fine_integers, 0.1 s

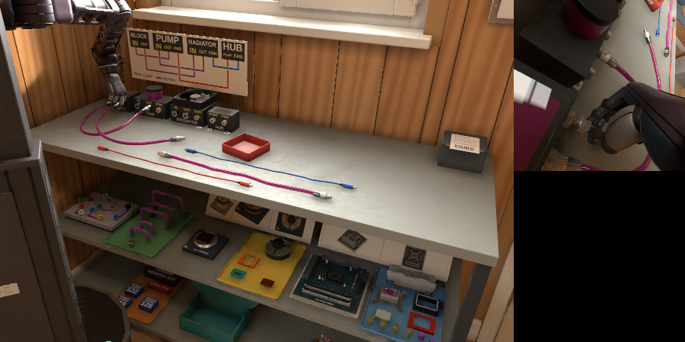R 482 -343 40, 23 25 -94, -83 -44 -33, 7, tips 9 27 104, 21 45 106, 6 48 106, -8 35 47, -18 35 43. Base. Camera -1096 -247 592, 81 -34 -48, -37 -93 2
48217,-34318,4006,-24105,14178,-1038,701,933,2678,10388,2079,4479,10591,569,4799,10629,-847,3493,4719,-1823,3474,4277,0,0,0

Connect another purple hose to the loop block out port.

49793,-35646,4177,-24104,14185,-1086,0,1869,6773,7949,1475,2325,9348,339,2537,9186,-877,3427,4774,-1789,3476,4268,6,-6,0
